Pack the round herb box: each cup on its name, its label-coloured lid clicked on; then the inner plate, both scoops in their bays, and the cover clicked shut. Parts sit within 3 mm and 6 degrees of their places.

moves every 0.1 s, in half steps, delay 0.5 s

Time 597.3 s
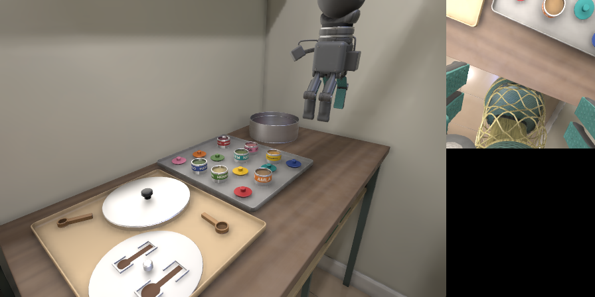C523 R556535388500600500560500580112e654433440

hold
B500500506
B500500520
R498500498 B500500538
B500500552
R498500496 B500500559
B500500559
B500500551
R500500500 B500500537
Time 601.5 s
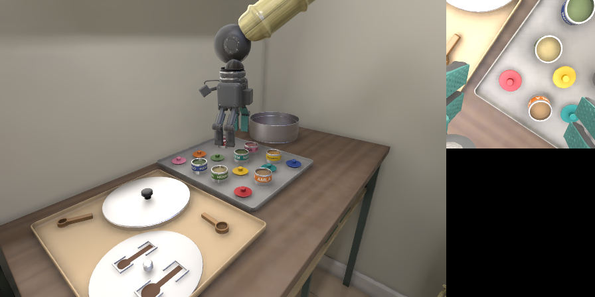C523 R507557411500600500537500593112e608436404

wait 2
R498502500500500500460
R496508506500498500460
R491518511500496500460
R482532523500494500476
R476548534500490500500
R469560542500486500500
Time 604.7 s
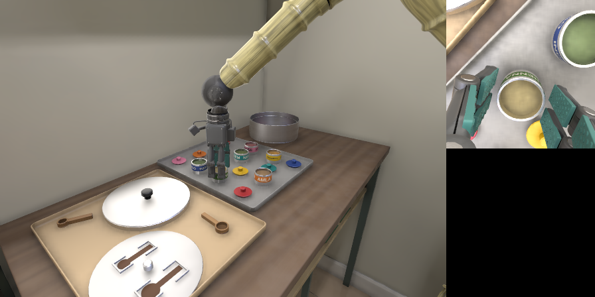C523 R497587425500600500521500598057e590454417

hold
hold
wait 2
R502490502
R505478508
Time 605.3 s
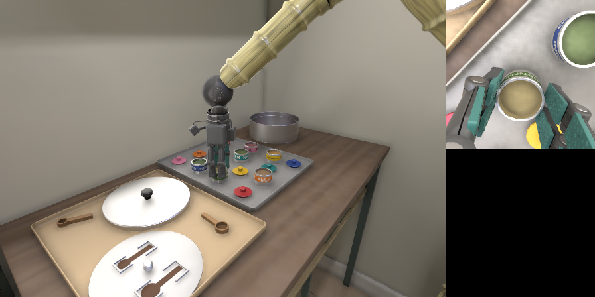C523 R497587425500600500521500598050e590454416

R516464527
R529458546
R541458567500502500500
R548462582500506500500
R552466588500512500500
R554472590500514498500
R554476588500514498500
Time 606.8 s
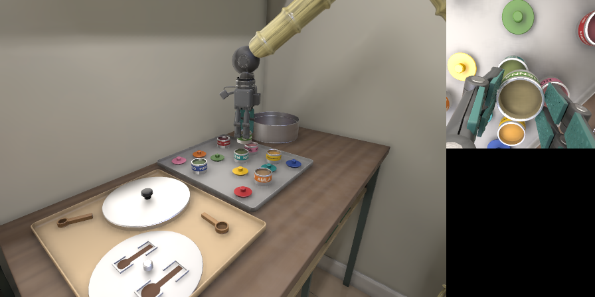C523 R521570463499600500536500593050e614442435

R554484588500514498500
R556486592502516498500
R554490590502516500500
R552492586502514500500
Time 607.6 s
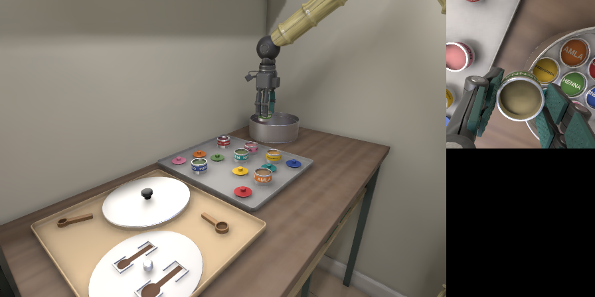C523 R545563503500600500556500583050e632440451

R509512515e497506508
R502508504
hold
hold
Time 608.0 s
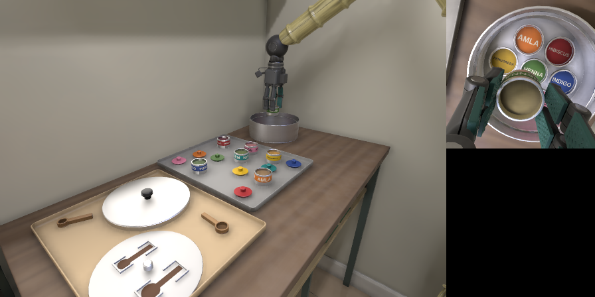C523 R556562520499600499564501577050e639442459

R500498498
hold
hold
hold
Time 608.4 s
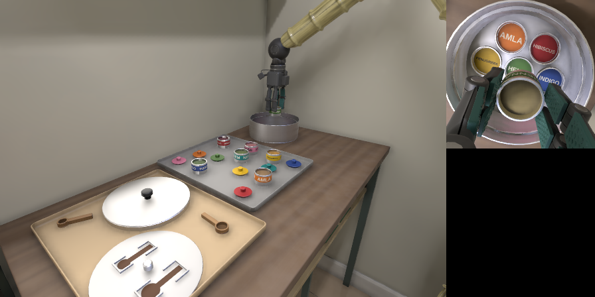C523 R559565525500600500566500575050e639444461

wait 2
R496510498
R496524496500502500500
R496546496
R496560498
R498566498
R500562498
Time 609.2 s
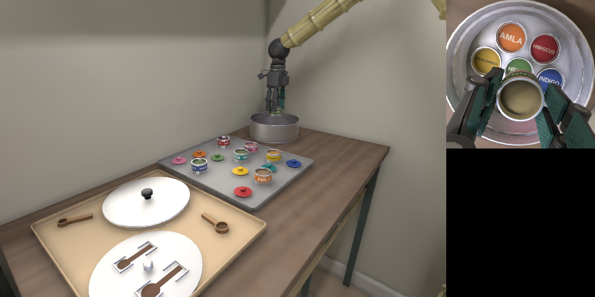C523 R559565525500600500566500575050e639444461

R500544498
R500528498
R500520498
R500514500
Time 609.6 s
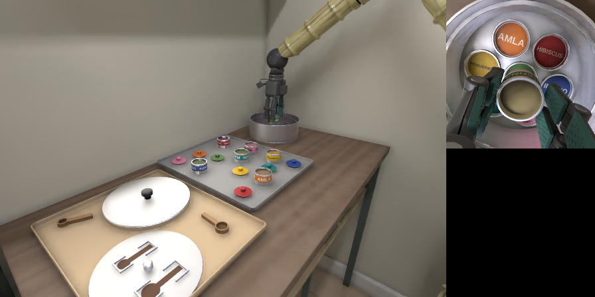C523 R558576524500600500567500574050e635448463

R500514500
hold
R498512500
hold
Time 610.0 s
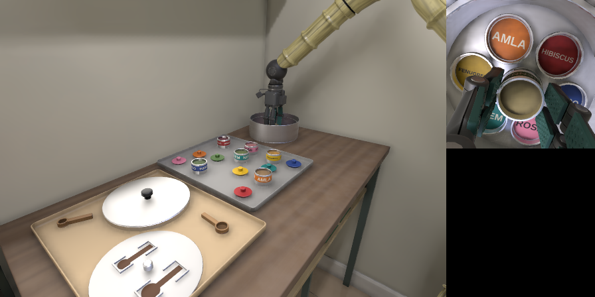C523 R558585524500600500567500574050e631452466

hold
R498504500500500500500
R498496500
R496480500
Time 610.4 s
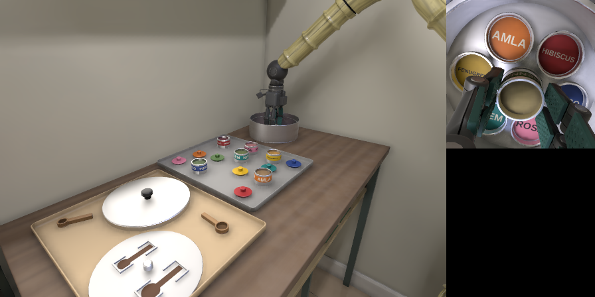C523 R558586524499600500567500575050e631452466

R498462500
R502454500
R502458498
R500470498
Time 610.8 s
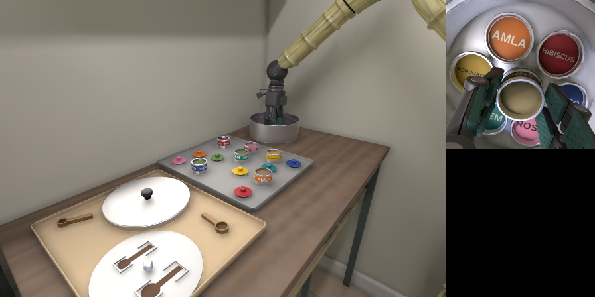C523 R558586524500600500567500575050e631452466

R500480500
hold
hold
hold
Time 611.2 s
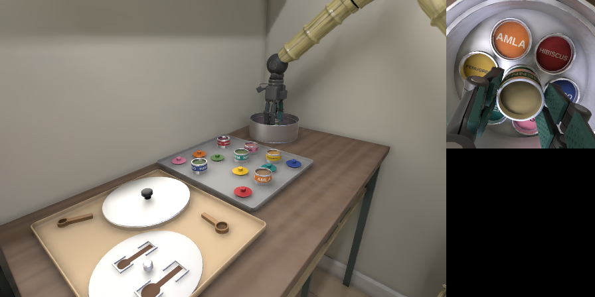C523 R558578524500600500567500575050e633449464

R498508498498500498500
R498520498496500494500
R498538498495500492500
R500546500494500494500
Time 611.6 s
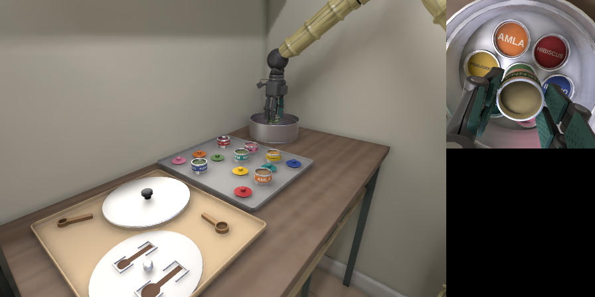C523 R558575524500600500567500574050e635447463

R500538500e487524517
R502526498e493514512
R500516498e495508508
R500514498e496508506
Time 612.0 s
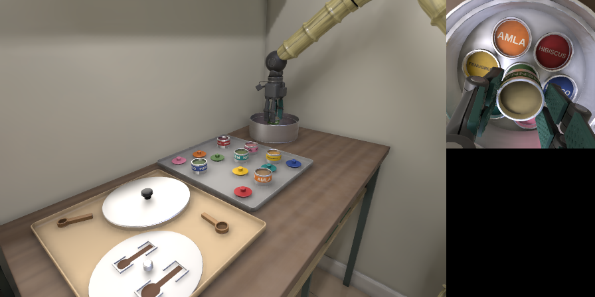C523 R558578524503600498567500575050e633449464

Re496508504
R496512500
hold
R498500500502500500500
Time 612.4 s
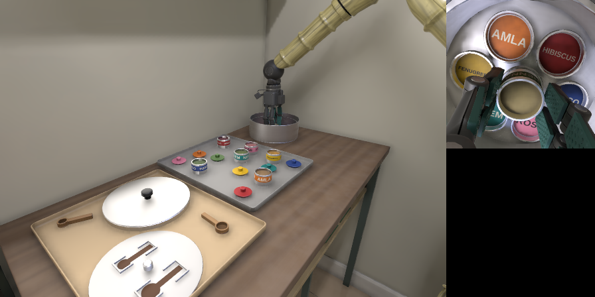C523 R558585524505600496567500575050e629454467

hold
hold
hold
hold
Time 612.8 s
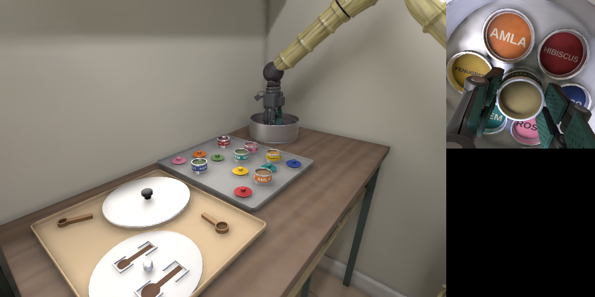C523 R558587524505600496567499574050e629455467

hold
R498500500500500500510
R498500500500500500509
hold
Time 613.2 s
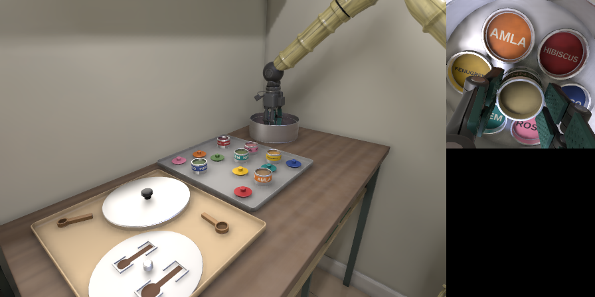C523 R558587524506600496567499575050e628455467

hold
hold
R500488498
R498476498
R498454498
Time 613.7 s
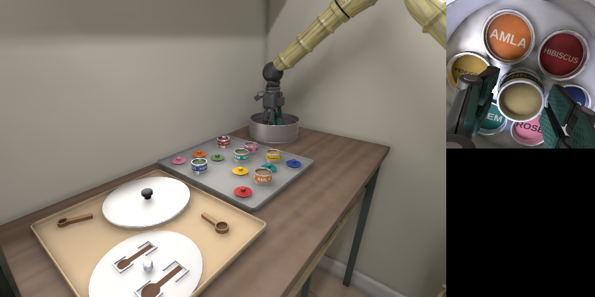C523 R558587524506600496567499575059e628455467

R500432498
R500424498
R500430498
R498448500500500500500
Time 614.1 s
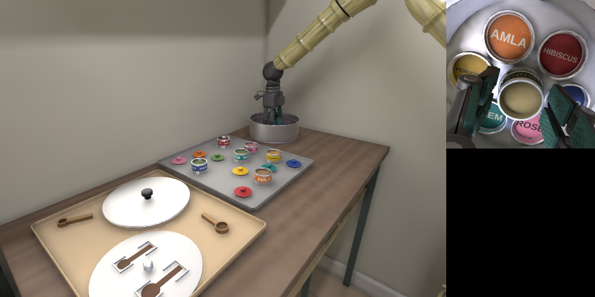C523 R558586524506600496567499575059e628455467

R500466500
R500482500
hold
hold
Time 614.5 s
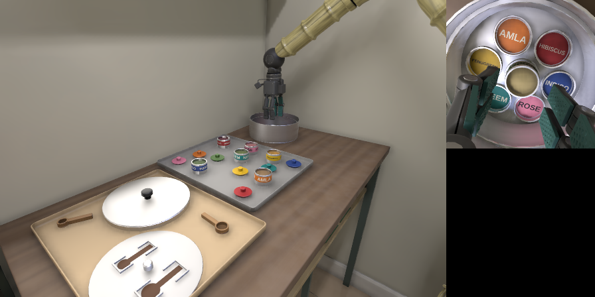C523 R558572524505600497567499575059e632449463

hold
hold
hold
hold
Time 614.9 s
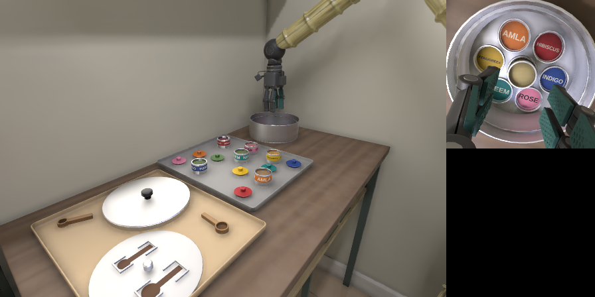C523 R558565524505600497567499574059e634446461

R502500500
hold
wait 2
R499500488500498500505
R496502474500496500500
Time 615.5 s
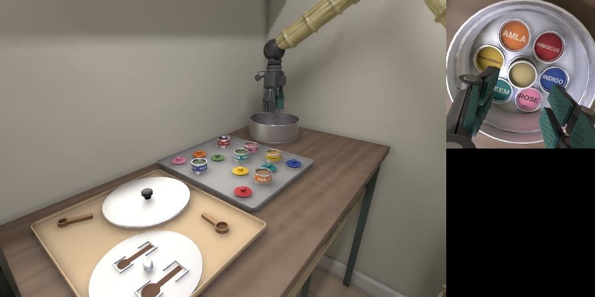C523 R558566524505600496567499575059e634446461

R489502451502494500500
R485504433502492502500
R482506413500488502500
R479508400500486502500e497478464
R477508398500486500500e493478459
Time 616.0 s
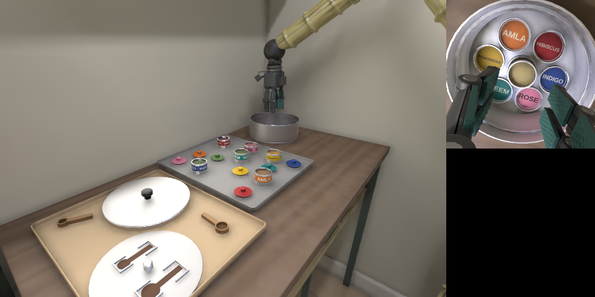C523 R558566524505600496566499575064e635446461

R477508396500486500500e489480459
R477510396500486502500
R479510396500488502500
R479508396500486502500
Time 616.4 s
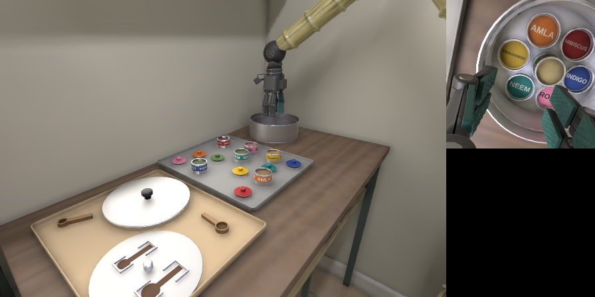C523 R555567510504600497561499579064e633442454

R477508396500486502500
R477510396500486502500
R477510396500486502500
R479510398498486502500
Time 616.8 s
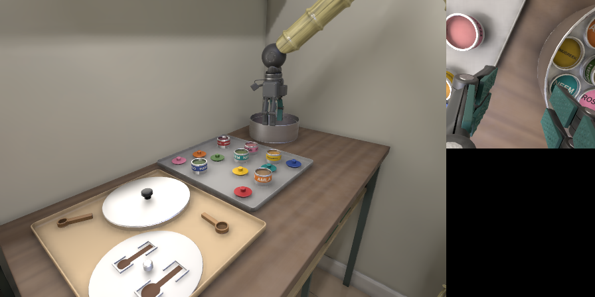C523 R549570488504600499552499585064e631437445

R479510398498486502500
R477512398500486502500
R477514398500488502500e479500460
R479514402498488502500e478502466
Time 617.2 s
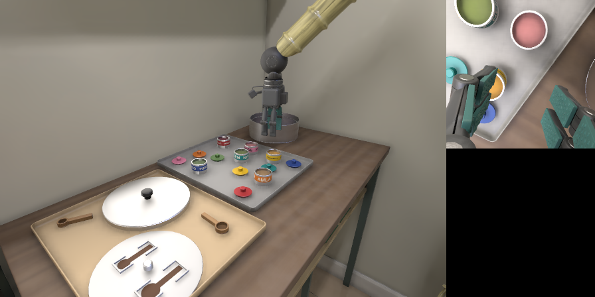C523 R544572465503600500543499590064e627434434

R482516411498488502500e476502466
R483516423500488502500
R486516439500490502500
R491514459
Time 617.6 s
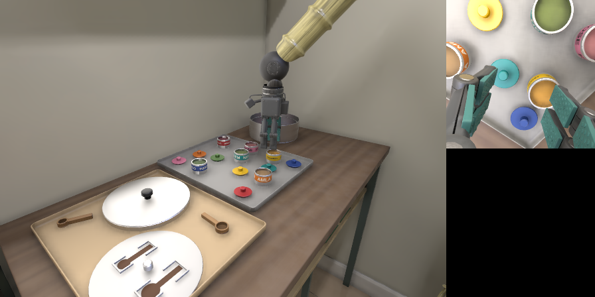C523 R539574443501600500534499594064e622432423

R495512480498498500500
R499506492498498500500
R498502496
hold
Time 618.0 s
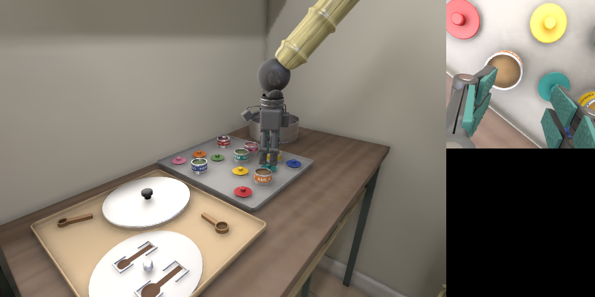C523 R534577424500600501525499597064e616433415

hold
hold
hold
hold
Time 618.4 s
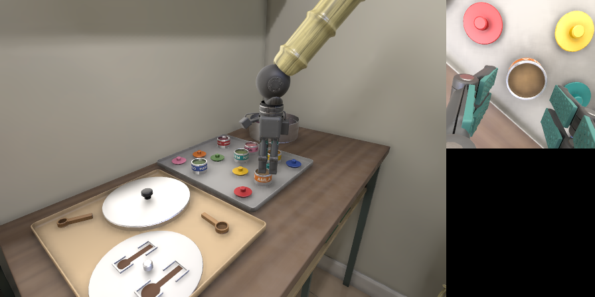C523 R533580418500600500522500598064e614434412

R500500502
hold
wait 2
R502506500
R502514502
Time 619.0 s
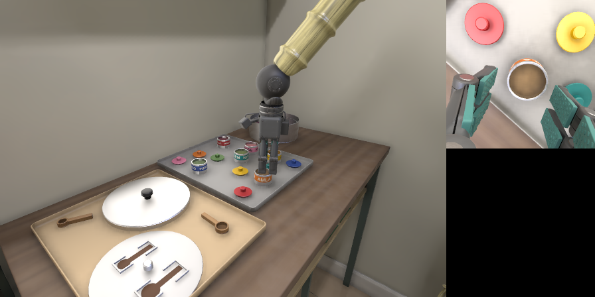C523 R533580417500600500522500598064e614434413

R502522504
R502526504
R502522502
R502514500
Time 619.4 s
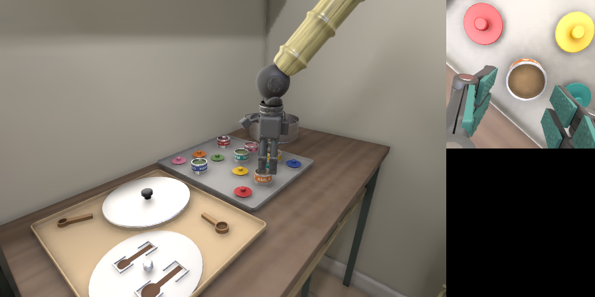C523 R533580418500600500522500598064e614434413

hold
R500502500
R500500500500500500460
R500500500500500500460
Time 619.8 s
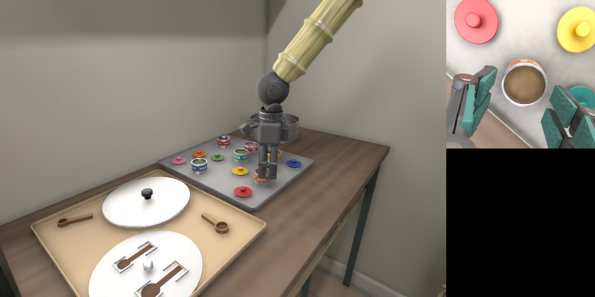C523 R533585419500600500522500598064e611436414

R500500498500500500460
R500500498500500500460
R500500500500500500490
R500500500500500500490
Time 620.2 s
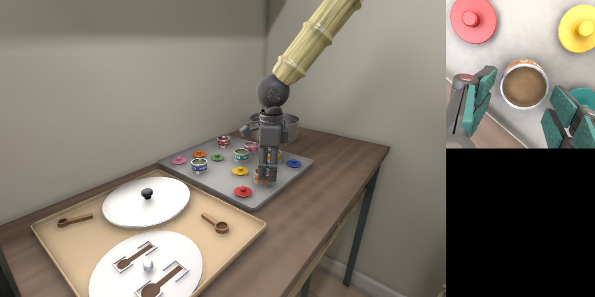C523 R533586419500600500522500598064e610437414

R500500500500500500490
hold
hold
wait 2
R502488504
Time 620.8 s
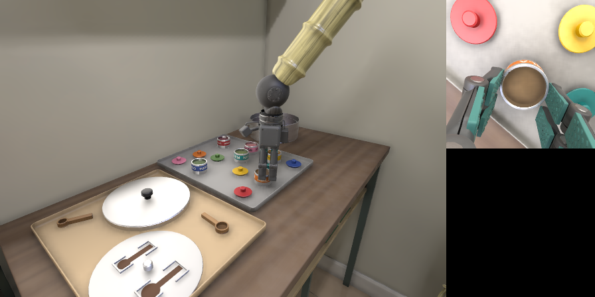C523 R533586419500600500522500598051e610437414

R501476510
R504464532
R506458557
R506456581
R507460595
R509466603
R511470605
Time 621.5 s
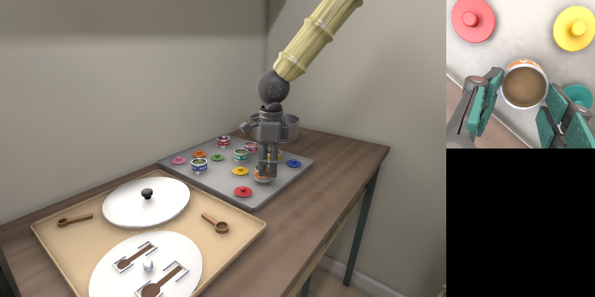C523 R533583420500600500522500598051e612436414

R511474607
R511478605e530510556
R511480605502500500500e528514558
R511480607
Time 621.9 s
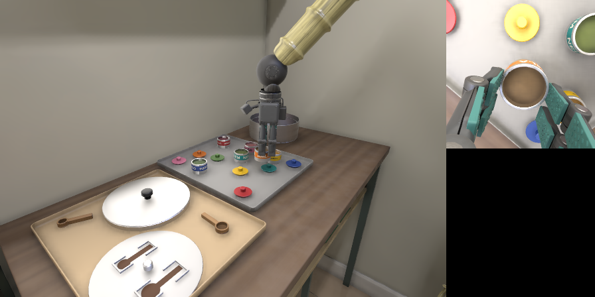C523 R535574438500600499522501598051e620434424

R510480609
R509482605
R511482607
R511484607
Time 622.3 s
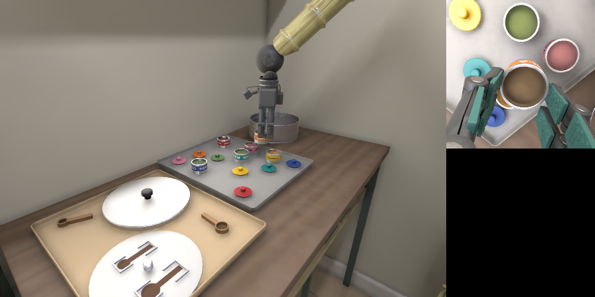C523 R538569462500600499522501598051e627435437

R511486607
R509488605
R509492603
R509496599
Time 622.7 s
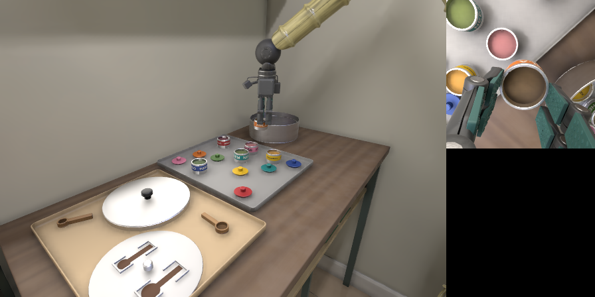C523 R541565485500600499522501598051e633439449

R508502583e507532543
R508510563
R503514538
R501514516
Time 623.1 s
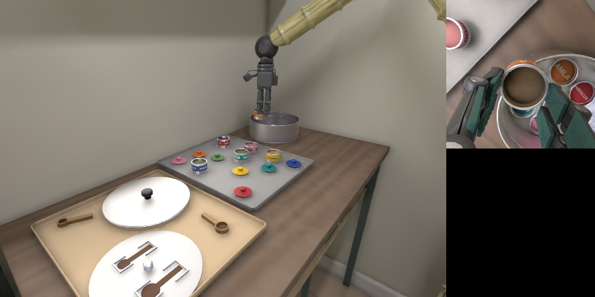C523 R543562509500600499522500598051e636444459

R500508504
hold
hold
hold
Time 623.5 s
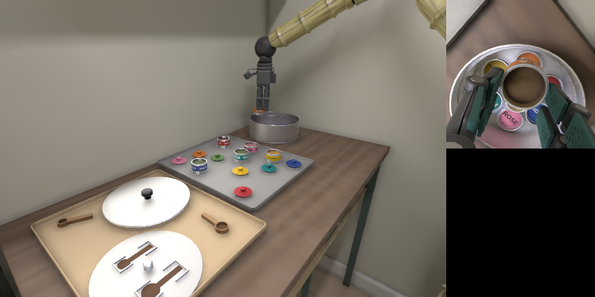C523 R546564526500600499522500598051e637452469

hold
hold
hold
R500498498
hold
